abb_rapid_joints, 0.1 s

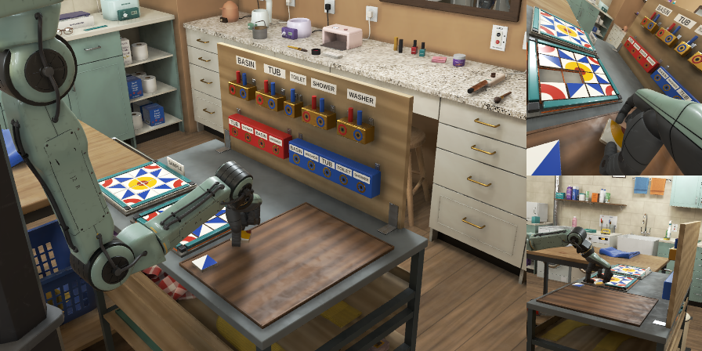R joints 19 2 101 23 -75 -38, 564 -66 43, 0 1 -100, 94 33 0, 25, tips 22 26 129, 22 86 131, 8 54 75, -13 51 67. Torso joints 767. Base. Camera -563 -786 893, 78 44 -45, 48 -88 -4
MoveAbsJ [18.6,2.5,101.4,22.8,-74.5,-38.1], vmax, fine, tool0;
g_MoveTo 25.4;
Set_thumb [22.0,25.6,129.3];
Set_index [22.4,86.4,130.5];
Set_middle [8.3,53.8,75.3];
Set_ring [-13.3,50.7,67.3];
Set_torso [767.2];
Set_base [0.0,0.0,0.0];

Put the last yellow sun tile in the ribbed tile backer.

MoveAbsJ [16.0,4.4,99.1,26.5,-77.1,-44.1], vmax, fine, tool0;
g_MoveTo 9.9;
Set_thumb [22.3,34.6,126.9];
Set_index [23.5,78.4,127.2];
Set_middle [8.3,53.4,76.0];
Set_ring [-13.3,50.7,67.2];
